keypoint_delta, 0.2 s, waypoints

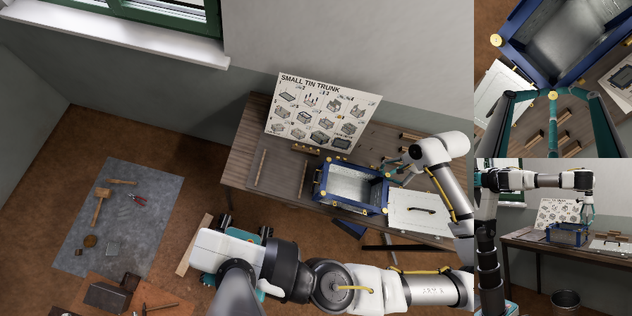R 611 918 281, 0 100 0, 1 0 100, 15, tips 0 -14 199, 13 7 200, -12 7 199. Base. Camera 1054, -1 93 36, 100 1 0

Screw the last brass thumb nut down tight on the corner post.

R500500500490499518513499481t500510497i486495495m511491495 B500500500
